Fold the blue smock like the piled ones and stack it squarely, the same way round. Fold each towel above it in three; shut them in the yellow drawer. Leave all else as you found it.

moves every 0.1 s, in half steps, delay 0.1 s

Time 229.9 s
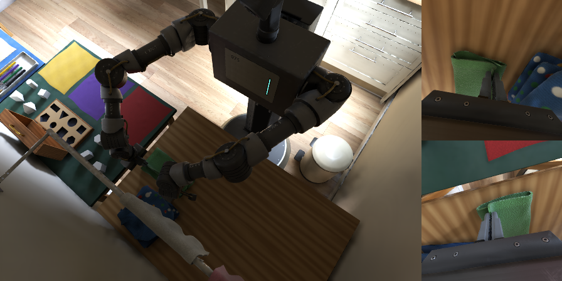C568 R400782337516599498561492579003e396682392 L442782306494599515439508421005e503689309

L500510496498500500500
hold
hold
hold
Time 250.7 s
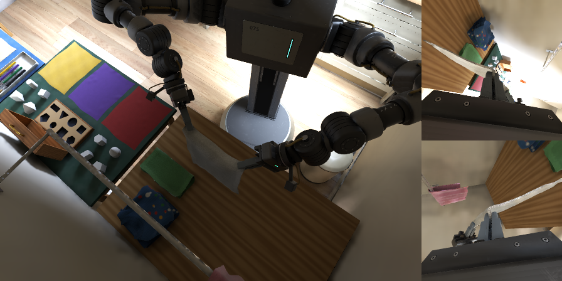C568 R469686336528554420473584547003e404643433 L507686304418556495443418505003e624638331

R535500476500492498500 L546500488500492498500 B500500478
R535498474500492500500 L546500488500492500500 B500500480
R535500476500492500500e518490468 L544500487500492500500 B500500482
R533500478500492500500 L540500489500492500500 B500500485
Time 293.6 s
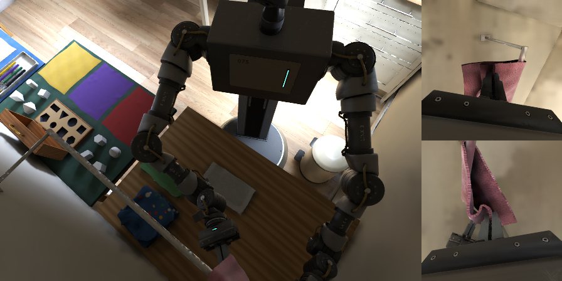C568 R497685231522461410410527466003e432692324 L534682202443439444527422557003e601701291

hold
hold
hold
hold
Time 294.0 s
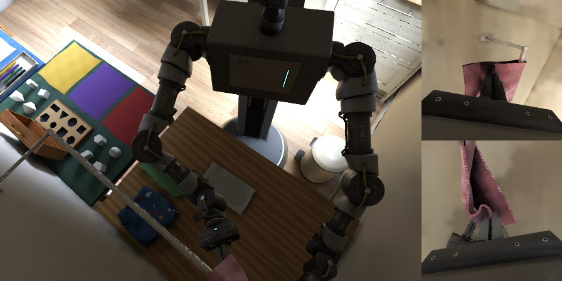C568 R497685231522461410410527466003e432692325 L534682202443439444527422557003e601701291

B496500500
B485500500
B470500500
B457500499
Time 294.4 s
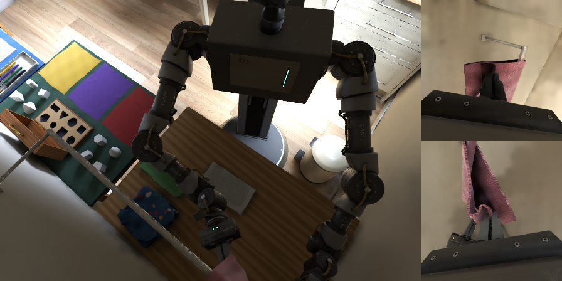C568 R498686233522462410410527466003e433692326 L535683204443440444526422557003e601701293

B446500498
B439500498
B435500498
B438500498
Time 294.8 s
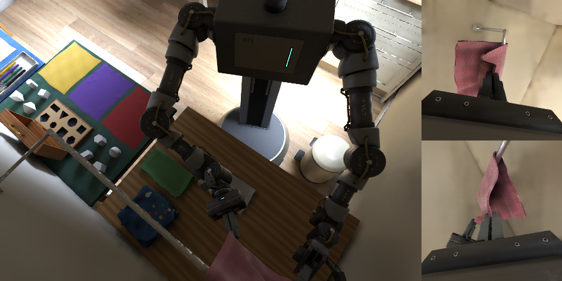C568 R503685257522461411410527466003e438692346 L540682227443439444527423557003e607701313

L497506492502500500500 B445500499
B455500499
B468500500
B483500500
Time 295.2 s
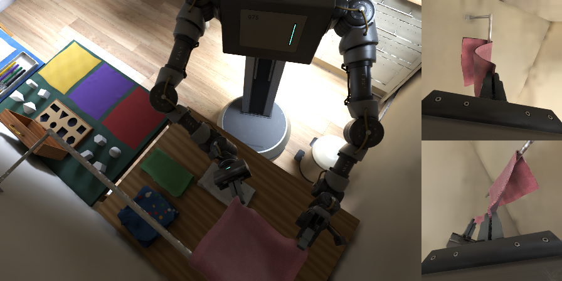C568 R507685276522461410410527466003e443692369 L544682247443440444527422557003e611701335

hold
hold
hold
hold
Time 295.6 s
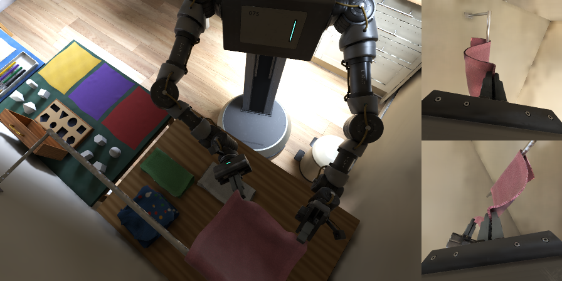C568 R508685280521461410410527467003e444692374 L544682250443440444527422557003e612701339

R503494506
hold
hold
hold
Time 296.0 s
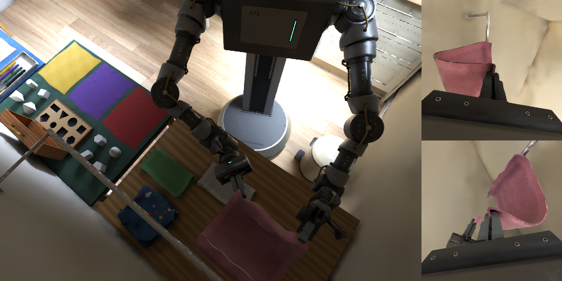C568 R509685281522461410410527466003e444692373 L545681251443440444527422557003e612701339

hold
hold
hold
hold
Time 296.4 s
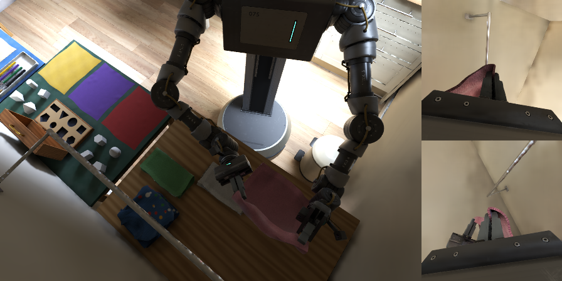C568 R508685280522461410410527466003e444692373 L545682250443440444527422557003e612701339

hold
hold
hold
hold
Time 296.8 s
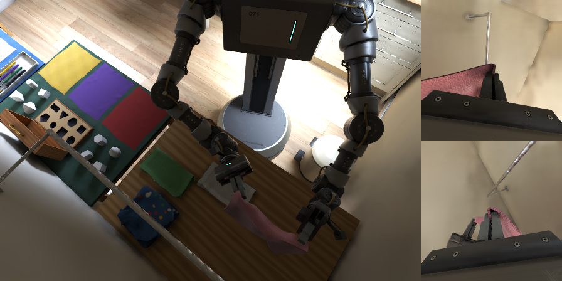C568 R508685280522461410410527466003e444692373 L545682250443440444527422557003e612701339

hold
hold
hold
hold
